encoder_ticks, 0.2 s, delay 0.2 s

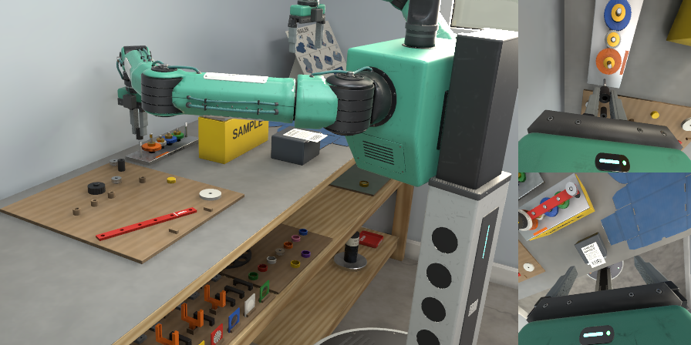R joints 121 34 -92 106 -61 98 -106, 488 -112 1185, 0 0 -100, 0 -100 0, 110. L joints 92 40 -91 69 91 -90 -47, 727 333 957, 0 -1 -100, -97 -24 0, 19. Torso joints 600. Base. Camera -630 1278 1496, 63 -68 -38, -72 -69 3
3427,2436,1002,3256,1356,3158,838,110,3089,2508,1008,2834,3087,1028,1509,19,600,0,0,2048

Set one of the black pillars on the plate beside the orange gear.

3427,2436,1002,3256,1356,3158,838,110,3083,2506,1008,2833,3084,1034,1509,0,600,0,0,2048
